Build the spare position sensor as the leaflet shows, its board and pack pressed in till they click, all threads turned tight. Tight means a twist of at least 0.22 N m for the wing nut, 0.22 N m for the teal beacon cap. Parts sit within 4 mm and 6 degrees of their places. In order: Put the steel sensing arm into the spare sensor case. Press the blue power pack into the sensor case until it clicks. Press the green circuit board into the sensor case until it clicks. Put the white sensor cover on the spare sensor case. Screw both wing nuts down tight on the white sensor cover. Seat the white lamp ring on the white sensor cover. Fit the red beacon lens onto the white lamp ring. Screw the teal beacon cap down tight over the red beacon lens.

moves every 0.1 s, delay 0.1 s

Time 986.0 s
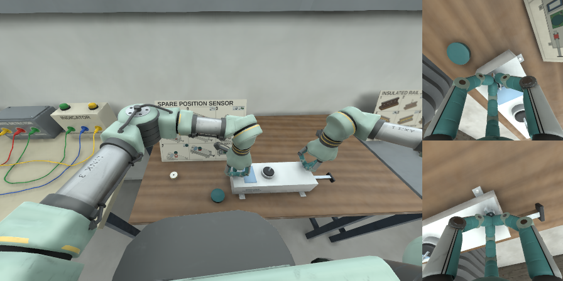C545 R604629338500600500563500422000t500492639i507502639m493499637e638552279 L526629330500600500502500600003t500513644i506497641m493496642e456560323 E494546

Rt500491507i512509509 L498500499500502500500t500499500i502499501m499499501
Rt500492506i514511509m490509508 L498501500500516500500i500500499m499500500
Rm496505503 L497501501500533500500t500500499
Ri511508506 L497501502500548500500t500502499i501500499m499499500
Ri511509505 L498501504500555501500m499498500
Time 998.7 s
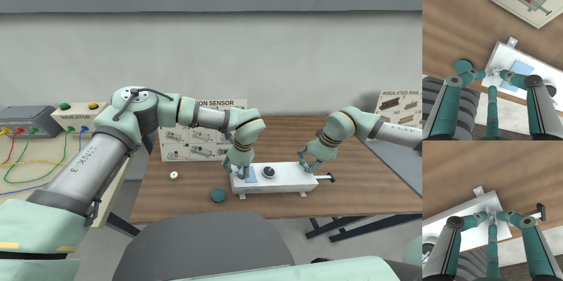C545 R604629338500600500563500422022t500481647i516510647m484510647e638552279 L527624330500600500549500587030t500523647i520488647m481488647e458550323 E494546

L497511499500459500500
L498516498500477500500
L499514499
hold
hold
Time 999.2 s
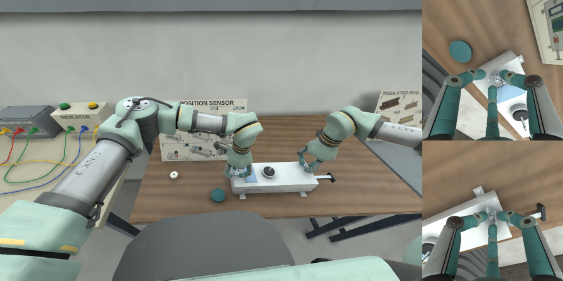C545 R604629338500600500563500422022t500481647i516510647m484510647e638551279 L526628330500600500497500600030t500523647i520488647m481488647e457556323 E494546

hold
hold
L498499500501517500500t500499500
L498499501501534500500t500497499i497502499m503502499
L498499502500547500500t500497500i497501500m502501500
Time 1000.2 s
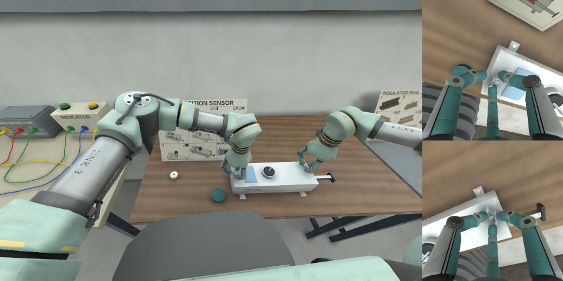C545 R604629338500600500563500422022t500481647i516510647m484510647e638551279 L526629331500600500564500577024t500520646i517490646m483490646e458551323 E494546

L502499502500555500500m501499500
L503499501500555500500m502499500
L503499500500555500500
L503499500500555500500t500500501m503499500
L503499499500556500500m504499500
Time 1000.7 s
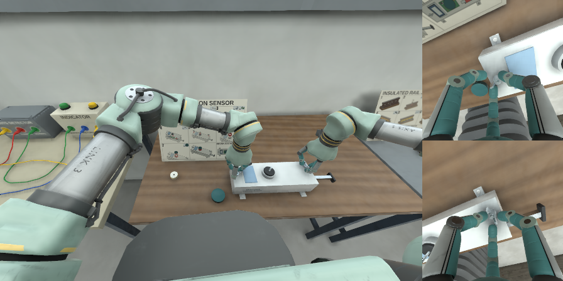C545 R604629338500600500563500422022t500481647i516510647m484510647e638551279 L527629333500600500599500511026t500520646i517490647m480490647e461548322 E494546

L503499497500554500500t500501501m505498500
L502499496500545500500t500501500m507498499
L501500495500534500500m509498498
L497498498500487500500m510498498
Lt500502500m511498497
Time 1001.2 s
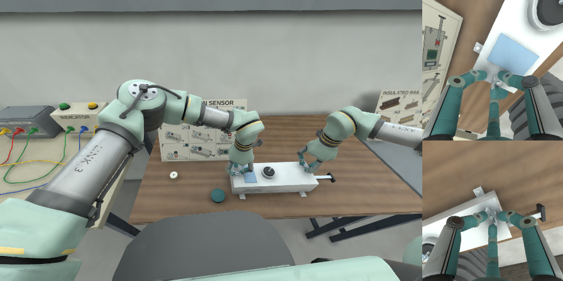C545 R604629338500600500563500422022t500481647i516510647m484510647e638551279 L529628334500600500585500448027t500519647i517490647m477491648e463545321 E494546

Lm512497497
Lt500502500m511498497
hold
L500499499500507500500m509498497
L501499499500519499500
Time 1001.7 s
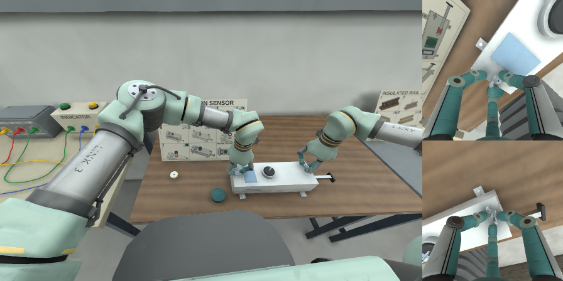C545 R604628338500600500563500422022t500481647i516510647m484510647e638551279 L528628334500600500594500466025t500521646i517490647m482490647e463546322 E494546

L501499498500523499500
L500499498500518499500
Lm512499496
Lt500501501m514498496
Lm516498495
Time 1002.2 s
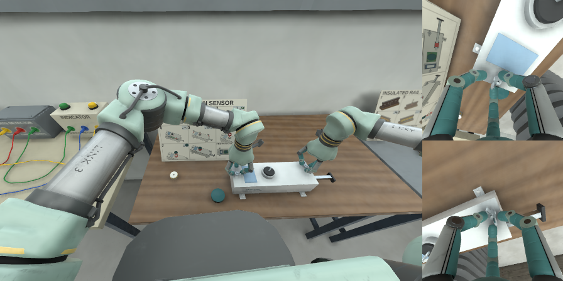C545 R604629338500600500563500422022t500481647i516510647m484510647e638551279 L529629334500600500585500447028t500521646i517490647m477490648e463545321 E494546

Lm517498495
R499498499500503500500t500499500i501501500m499501500 Lt500501500
R498499499500517500500 Lm518498494
R496499500500533500500 Lm519498494
R495499501500546500500m499500500 Lm520498493
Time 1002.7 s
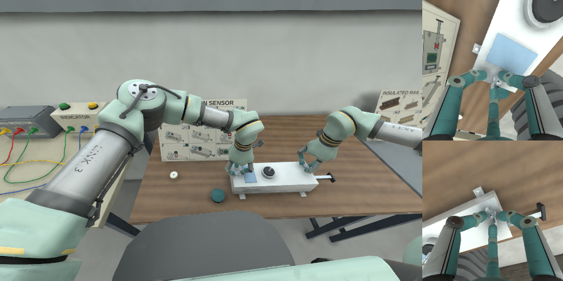C545 R604629338500600500559500419023t500480647i517510647m483510647e638551279 L529628334501600500585500447027t500520647i517490647m478490647e463545321 E494546

R495499502500551500500 Lm520498493
R496498502500553500500 Lm521498493
R497498502500554500500 Lm521498493
R498498503500554500500t500499500 Lm522498493
R499498503500555500500e496501507 Lm522498492
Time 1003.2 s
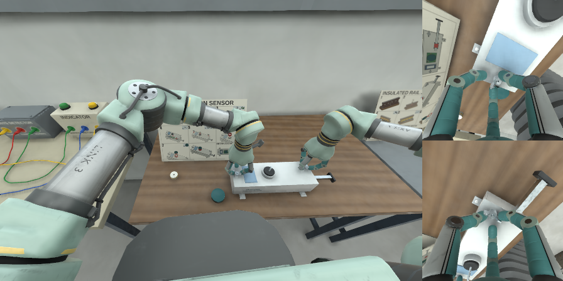C545 R602629339499600500495500400024t500480647i518510647m482510647e638553280 L529629334501600500585499447027t500521647i517490647m479490647e463545321 E494546

R500498504500555499500 Lm522498492
R501498503500555499500 Lm522498492
R502498503500555500500 Lm523498492
R502498502500555500500i497499499 Lm523498491
R503498502500555500500t500499500
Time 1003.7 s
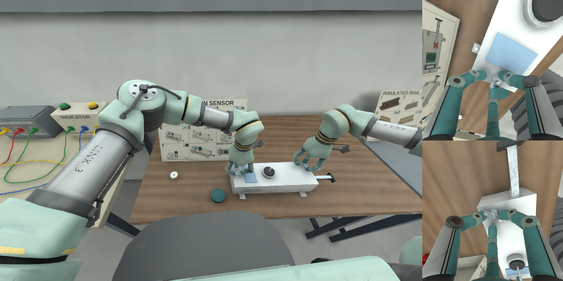C545 R602629341500600500428500430026t500480647i520510647m482510647e637554282 L529629334501600500585499447026t500521647i517490647m480490647e463545321 E494546

R503498501500553500500 Lt500499500m523499491
R504499499500544500500i493500498
R499498498500498500500i491500498 L499498498500500500500
Ri489500497
Rt500498500i487500497 Lt500498499
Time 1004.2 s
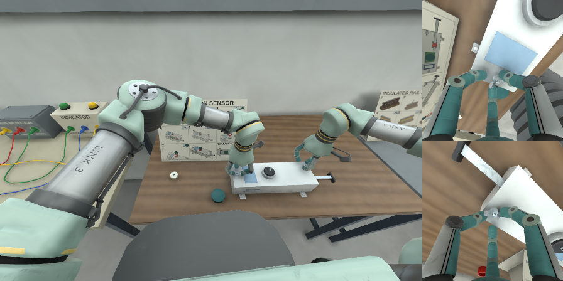C545 R603629343499600501402499481028t500480647i525509648m482510647e637555282 L529629333500600500585499447026t500521647i517490647m482489647e463545321 E494546

Ri488501497
Ri489500497 Lm522501491
Ri489500497 Lm522502491
R499497500500509499500
R500498500500521499500t500501500 Lm521503491
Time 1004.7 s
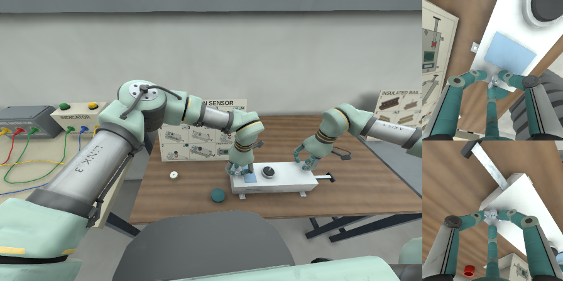C545 R602629343499600500406499466027t500478647i519510647m482510647e637555282 L529629333500600500585500448025t500520647i517490647m483488647e463545322 E494546

R500498500500523499500i489500496
R500498499500517499500 Lm521503491
Ri484501495 Lm521504491
Rt500501499i483501494 Lt500498499
Ri481501494
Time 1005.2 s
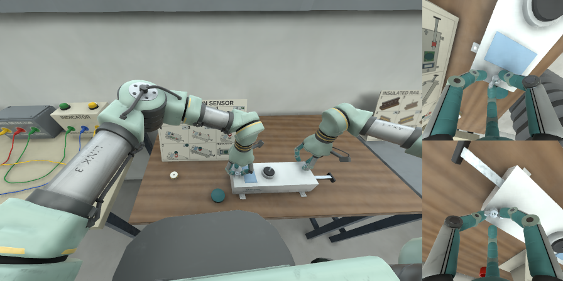C545 R603629343500600500401500486029t500479647i524509648m482510647e637555282 L529629333500600499585500448025t500521647i517490647m483488647e463545321 E494546

Ri480501493 Lm520504491
Rt500502500i479501493 Lt500497499
R498498496500496500500t500495500i485505494m494503500 L498499499500495500500t500503499i505497500m515501492
R497499494500478500500t500484500i493510495m487508500 L496499497500477500500t500510499i509495500m509498493
R496495492500465500500t500474499i500515495m482510500 L494495496500465500500t500511499m507497494
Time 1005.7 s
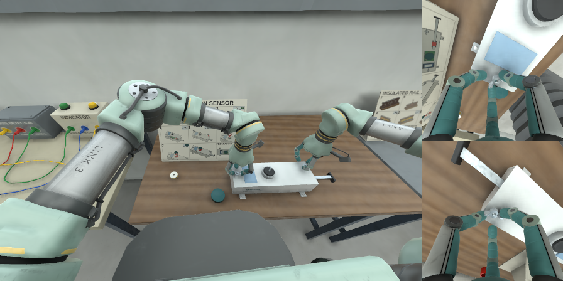C545 R603629343500600500401500486029t500478647i523510647m481511647e637555282 L529629333500600500586500449026t500522647i518489647m483489647e463545321 E494546

R496483493500468500500t500476498i504516496 L494484495500469500500t500511500m505496495
R494469496t500492500i512508500 L490471496t500505500m501496498
R486456497500493500500t500502500i514500503e497484504 L480462493500494500500t500500501m493498502
R473452498500499500500t500505501i511496504 L466460489500501500500t500498501m487499505
R454460498500502500500 L447468484500504500500m487500505
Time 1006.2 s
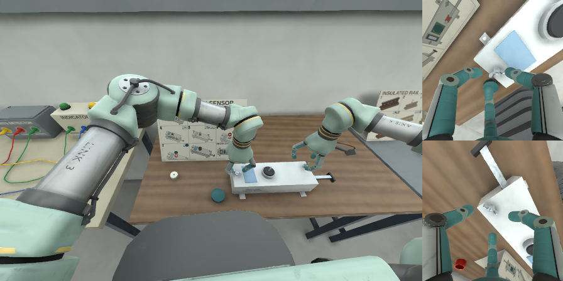C545 R601622342500600501411500454068t500455646i530525644m464521647e637553281 L526622332500600500598500479040t500533646i526485647m487484641e459541322 E494546

R437474498499504500500 L432477479500506500500
R423489498499505500500i501499500 L422487477500507500500t500499500
R417500498499505500500 L418493476500507500500
R414506498500505500500 L418496475500507500500
R414508498500505501500e451503556 L418497475499507501500
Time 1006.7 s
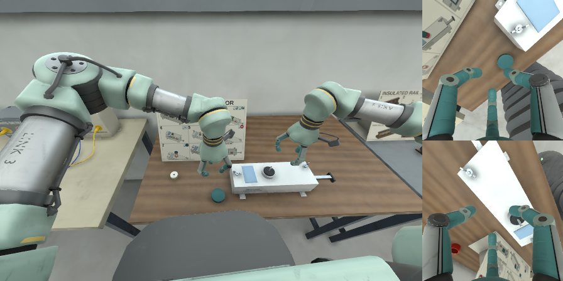C545 R577612341500600500409500459068t500458646i536521647m463521647e630549295 L500613325501600500596499472045t500531647i526485647m474484646e433532320 E494546

R413509497500505501500 L418497474499508501500
R413509497500505501500 L418497474499507501500
R413508497500505500500 L418497474500507500500
R413509498500505500500 L418497475500507500500
R412508498501505501500 L418497475500507500500
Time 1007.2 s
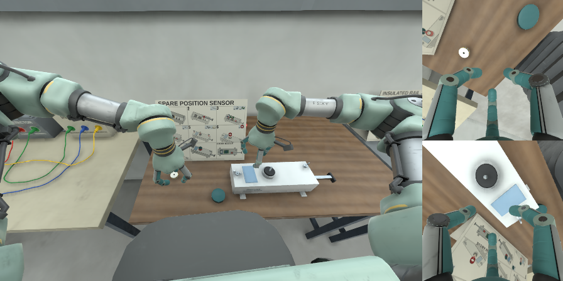C545 R543616341500600500406500465068t500458646i536521646m463521647e608550317 L467612316500600500593500463045t500531647i526485647m474484646e402529307 E494546

R413509497501505501500 L418497475500507501500
R413509497501505501500 L419497475500507501500
R414509497500505500500 L420497475500507501500
R414509498500506500500 L422497475499507501500e445524417
R414508498500505501500 L427497477499507500500e454532418
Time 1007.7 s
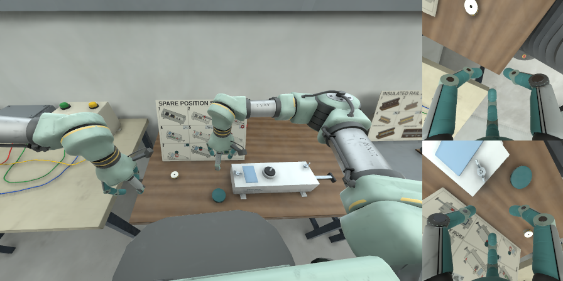C545 R508620341501600500404501472068t500458646i536521646m463521647e577556331 L434611306501600500589500453045t500531647i526485647m474484646e373530279 E494546

R415508498501505501500 L439498480499506501500e467534433
R416510498501505501500 L454498485500504501500
R420514498501505501500 L474498491
R430519498500504501500 L489498495500501501500
R450525498500503501500
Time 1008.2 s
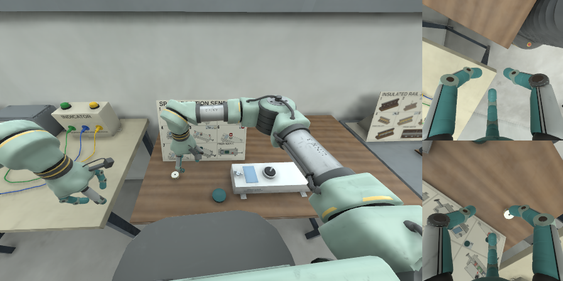C545 R474625341501600500402501479068t500458646i536521646m463521647e544560333 L411612299501600500585499447045t500531647i526485647m474484646e360542253 E494546

R470525498
R486518499
hold
hold
L501499499
